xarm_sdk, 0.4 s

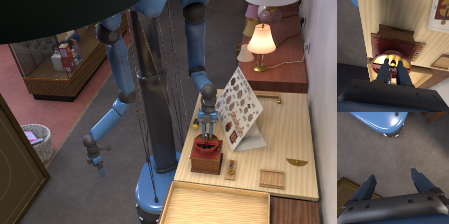R 132 -449 702, 0 0 -100, 98 22 0, 94. L 408 115 970, 29 -20 -94, 55 84 -1, 23. Base. Camera 1567 -375 2111, -76 20 -61, 33 94 -10
right.set_servo_cartesian([131.7, -449.0, 701.6, -180.0, 0.2, 102.7])
right.set_gripper_position(850)
left.set_servo_cartesian([407.9, 115.5, 969.9, -179.5, 20.3, 147.0])
left.set_gripper_position(208)
base.move(0.0, 0.0, 0.0)

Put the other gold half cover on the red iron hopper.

right.set_servo_cartesian([131.7, -448.9, 701.6, -180.0, 0.2, 102.7])
left.set_servo_cartesian([408.2, 116.5, 1003.7, -179.4, 20.2, 147.0])
base.move(0.1, 0.0, 0.0)
